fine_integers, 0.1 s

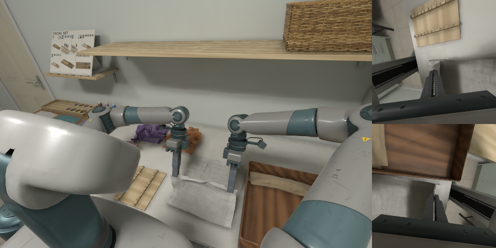R 460 -162 937, -38 1 -93, -93 1 38, 4. L 464 76 936, -38 0 -93, 93 -2 -38, 3. Base. Camera 2 -189 1533, 77 33 -54, 35 -93 -7
45964,-16185,93657,19988,-20267,-3985,426,46419,7612,93618,-20247,-19931,3960,348,0,0,0

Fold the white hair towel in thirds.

49616,-16592,90648,18946,-19225,-5501,230,50014,7303,90598,-19201,-18914,5404,193,-1,-1,-1
